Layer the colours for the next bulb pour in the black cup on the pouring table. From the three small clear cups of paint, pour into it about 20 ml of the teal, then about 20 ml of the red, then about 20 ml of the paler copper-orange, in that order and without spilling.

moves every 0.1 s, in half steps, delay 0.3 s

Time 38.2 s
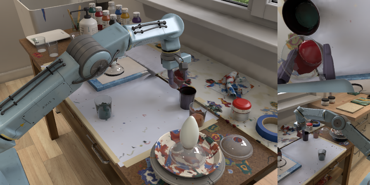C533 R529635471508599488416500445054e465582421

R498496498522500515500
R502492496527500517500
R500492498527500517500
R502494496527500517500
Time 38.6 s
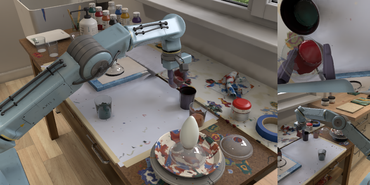C533 R528635471504600494416500445054e466582420

R504494496529500517500
R504496496529500519500
R502496494527500519500
R504494494527500517500
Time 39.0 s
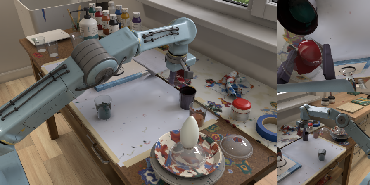C533 R529633471491599514417500445054e470582412

R504494494527500517500
R504496496527500517500
R502498496526500515500
R502498498520500513500
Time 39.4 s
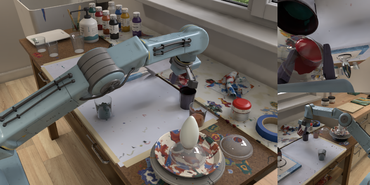C533 R529632470478591534416500445054e475584404

R502496498514500510500
hold
hold
hold
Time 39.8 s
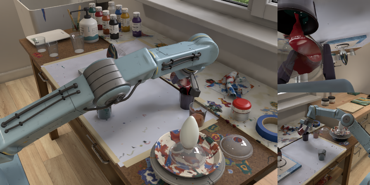C533 R530631469468581549416500445053e479588397

hold
hold
hold
hold
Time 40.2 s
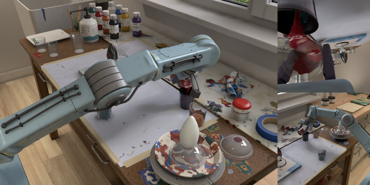C533 R530631469467580550416500445053e479589396

hold
hold
hold
hold
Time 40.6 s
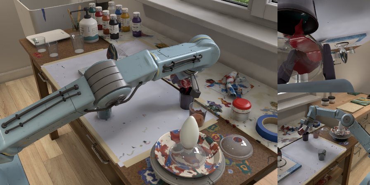C533 R530631469467580550416500445053e479589396

hold
hold
hold
hold
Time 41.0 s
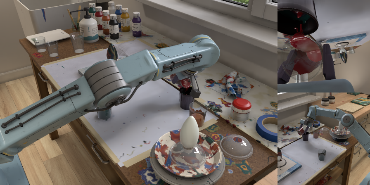C533 R530631469467580550416500445053e479589396

hold
hold
hold
R498502502488500492500
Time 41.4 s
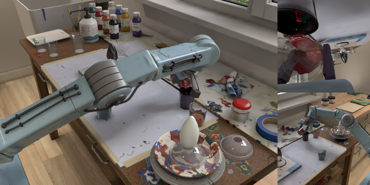C533 R530631469467580550416500445053e479589396

R498504502476500485500
R496504506471500481500
R498504504471500481500
R496504506471500481500
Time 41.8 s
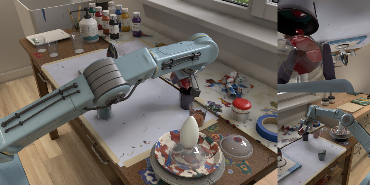C533 R530632469470584545416500445053e479588397

R496504506471500481500
R496504504471500481500
R498506504471500481500
R498504504471500481500
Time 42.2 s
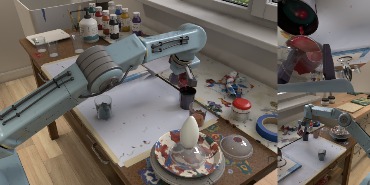C533 R529633470483595525416500445053e474583405

R496506504471500481500
R498506504471500483500
R498504502473500483500
R498502502484500488500
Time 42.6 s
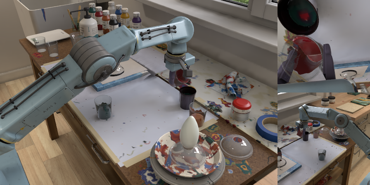C533 R529634471498600504416500445053e469581414

hold
R502502500
hold
hold
